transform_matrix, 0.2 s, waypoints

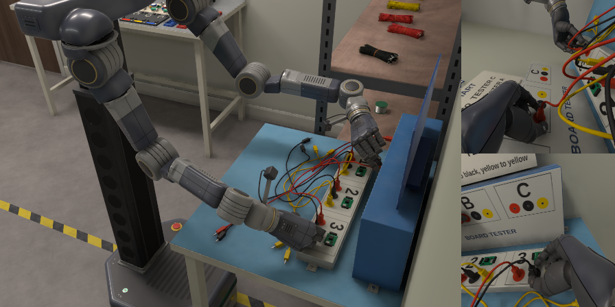R 624 -153 48, 18 72 -67, 97 -25 -1, 9, tips 15 30 125, 16 64 126, 7 43 73, -10 40 64, -22 39 60. L 722 46 132, 71 -34 -62, 7 90 -42, 9, tips 15 -30 124, 15 -66 126, 6 -43 73, -10 -40 66, -21 -39 59. Base. Camera 851 -964 896, -39 70 -59, 89 45 -5
right matrix: 0.177 0.967 0.184 0.624 0.642 -0.255 0.723 -0.153 0.746 -0.010 -0.666 0.048; gripper: 0.009; thumb: 0.015 0.030 0.125; index: 0.016 0.064 0.126; middle: 0.007 0.043 0.073; ring: -0.010 0.040 0.064; little: -0.022 0.039 0.060
left matrix: -0.705 0.068 0.706 0.722 -0.255 0.905 -0.342 0.046 -0.662 -0.421 -0.620 0.132; gripper: 0.009; thumb: 0.015 -0.030 0.124; index: 0.015 -0.066 0.126; middle: 0.006 -0.043 0.073; ring: -0.010 -0.040 0.066; little: -0.021 -0.039 0.059
base: 0.000 0.000 0.000

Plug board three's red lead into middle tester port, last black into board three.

right matrix: 0.177 0.967 0.184 0.624 0.642 -0.255 0.723 -0.154 0.746 -0.010 -0.666 0.049; thumb: 0.015 0.030 0.124; middle: 0.007 0.044 0.073; ring: -0.010 0.040 0.065; little: -0.021 0.039 0.060
left matrix: -0.705 0.068 0.706 0.720 -0.256 0.904 -0.342 0.047 -0.661 -0.422 -0.620 0.133; gripper: 0.006; thumb: 0.015 -0.031 0.124; index: 0.016 -0.059 0.125; middle: 0.006 -0.043 0.074
